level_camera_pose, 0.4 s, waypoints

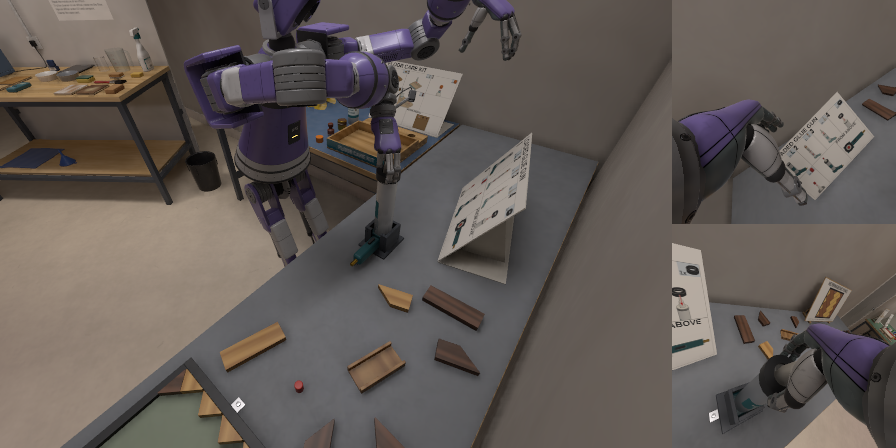R 130 454 710, 2 100 0, 4 0 -100, 60, tips 15 9 124, 24 84 125, 7 85 125, -10 43 56. L 379 214 892, 0 100 0, -74 0 68, 96, tips 15 12 123, 21 -106 124, 4 -106 125, -13 -107 122. Base. Camera 1546, -2 67 74, 100 3 0
R533614428502600500504500400060t500500500i500500500m500500500r500500500 L595553473500600500426500568096t500500500i500500500m500500500r500500500 B500500500

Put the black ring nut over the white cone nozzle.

R533614428501600500427501432044t501517498i499491500m500490498 B499500500
